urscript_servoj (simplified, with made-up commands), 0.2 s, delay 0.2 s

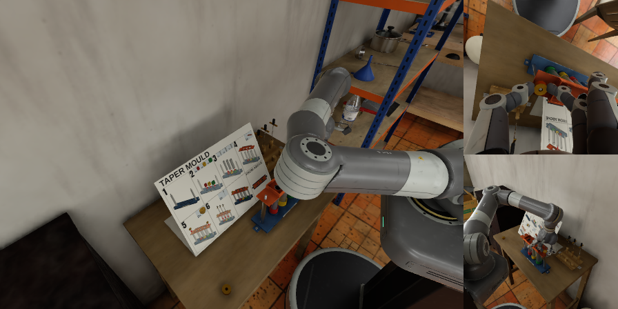R joints -37 80 -95 133 41 117 135, 394 -155 184, 3 15 -99, 1 99 15, 20, tips 0 -23 174, 30 102 174, 0 21 178, -30 103 173. Torso joints 818. Base. Camera 380 552 822, 30 -65 -69, -91 -41 -1
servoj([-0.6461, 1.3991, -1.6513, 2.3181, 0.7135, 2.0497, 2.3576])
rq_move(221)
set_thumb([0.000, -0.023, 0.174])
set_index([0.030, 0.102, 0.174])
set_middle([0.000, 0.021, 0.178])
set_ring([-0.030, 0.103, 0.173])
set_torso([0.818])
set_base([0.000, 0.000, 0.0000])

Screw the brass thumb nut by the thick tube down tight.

servoj([-0.6515, 1.3376, -1.6340, 2.3039, 0.7115, 1.9694, 2.1742])
rq_move(210)
set_thumb([0.000, -0.027, 0.175])
set_index([0.030, 0.103, 0.173])
set_middle([0.000, 0.024, 0.178])
set_ring([-0.030, 0.104, 0.172])
set_base([0.000, 0.000, 0.0002])
